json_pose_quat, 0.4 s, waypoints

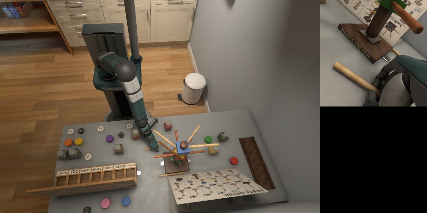R 486 270 -5, -5 16 -99, 96 29 0, 0, tips 18 35 105, 19 57 107, 7 44 70. Base. Camera 841 231 1115, -51 7 -86, 9 100 3
{"arm": {"position": [0.486, 0.270, -0.005], "rotation": [0.069, -0.593, -0.800, -0.051], "gripper": 0.000, "thumb": [0.018, 0.035, 0.105], "index": [0.019, 0.057, 0.107], "middle": [0.007, 0.044, 0.070]}, "base": [0.000, 0.000, 0.000]}

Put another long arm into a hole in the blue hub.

{"arm": {"position": [0.484, 0.270, 0.000], "rotation": [0.068, -0.594, -0.800, -0.049], "thumb": [0.018, 0.038, 0.104], "index": [0.020, 0.052, 0.106], "middle": [0.007, 0.044, 0.065]}}
